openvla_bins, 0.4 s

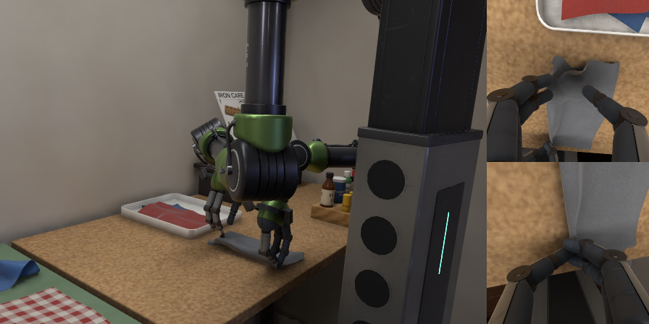R 72 220 983, 5 94 34, 59 -30 75, 0, tips 0 -3 141, 12 3 143, -12 6 145. L -51 154 1113, -7 98 17, 60 -10 80, 37, tips 0 28 146, 12 -27 147, -12 -27 147. Base. Camera 1226, 6 -98 -19

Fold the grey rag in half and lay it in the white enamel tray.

128 128 128 128 128 128 1 128 128 128 128 128 128 128 128 128 127 131 132 126 165 135 74 128 128 128 128 129 128 128 128 128 128 128 128
